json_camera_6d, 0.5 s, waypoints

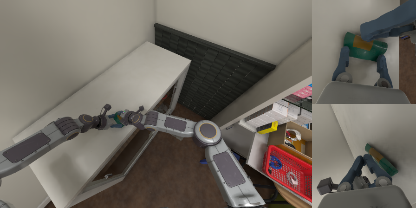R -202 56 598, -73 -14 67, 44 65 62, 0. L -232 99 607, 43 9 90, 66 66 -37, 67. Base. Head -6 60. Camera 1512, 0 -50 -87
{"right": {"position": [-0.202, 0.056, 0.598], "rotation": [0.519, -0.746, 0.417, 0.440, 0.652, 0.617], "gripper": 0.000}, "left": {"position": [-0.232, 0.099, 0.607], "rotation": [0.623, -0.750, -0.223, 0.656, 0.656, -0.374], "gripper": 0.067}, "base": [0.000, 0.000, 0.000], "head": [-0.101, 1.052]}

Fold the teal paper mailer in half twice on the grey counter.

{"right": {"position": [-0.227, 0.076, 0.602], "rotation": [0.453, -0.777, 0.436, 0.459, 0.623, 0.633], "gripper": 0.000}, "left": {"position": [-0.231, 0.101, 0.611], "rotation": [0.624, -0.750, -0.220, 0.656, 0.655, -0.375], "gripper": 0.066}, "base": [0.000, 0.000, 0.000], "head": [-0.103, 1.052]}
